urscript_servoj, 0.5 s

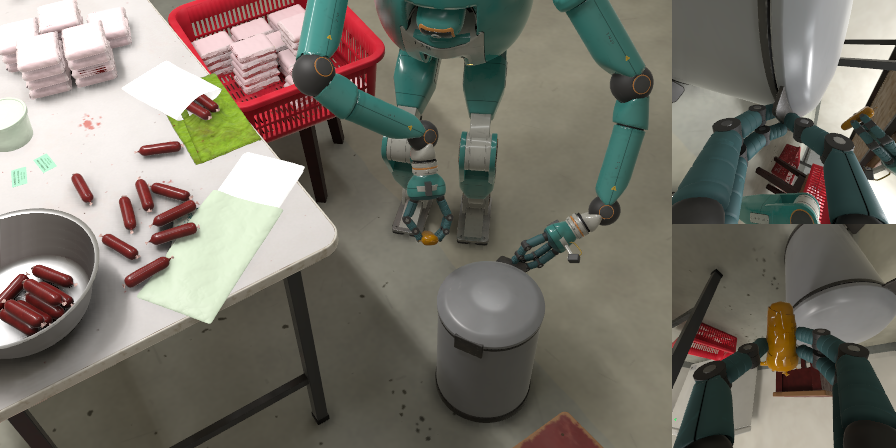R joints 106 25 -114 97 22 -62 22, 490 35 466, 55 17 -82, -32 95 -3, 28, tips 0 -24 145, 12 19 146, -12 21 147. L joints 38 47 -41 57 -22 43 -133, 442 245 359, 43 -78 -46, 24 -39 89, 0, tips 0 8 146, 12 -9 147, -12 -3 144. Torso joints 263. Camera 1682 236 1848, -63 -23 -74, -25 96 -8
servoj([1.8523, 0.4425, -1.9963, 1.6895, 0.3826, -1.0825, 0.3927]) # right
rq_move(199) # right
set_thumb([0.000, -0.024, 0.145]) # right
set_index([0.012, 0.019, 0.146]) # right
set_middle([-0.012, 0.021, 0.147]) # right
servoj([0.6614, 0.8212, -0.7224, 0.9956, -0.3786, 0.7493, -2.3234]) # left
rq_move(255) # left
set_thumb([0.000, 0.008, 0.146]) # left
set_index([0.012, -0.009, 0.147]) # left
set_middle([-0.012, -0.003, 0.144]) # left
set_torso([0.263])

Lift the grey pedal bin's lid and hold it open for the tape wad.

rq_move(229) # right
set_thumb([0.000, -0.011, 0.141]) # right
set_index([0.012, 0.011, 0.143]) # right
set_middle([-0.012, 0.011, 0.143]) # right
servoj([0.7491, 1.0836, -0.9177, 1.3476, -0.4296, 0.5215, -1.9203]) # left
set_thumb([0.000, -0.002, 0.136]) # left
set_index([0.012, 0.007, 0.139]) # left
set_middle([-0.012, -0.006, 0.145]) # left
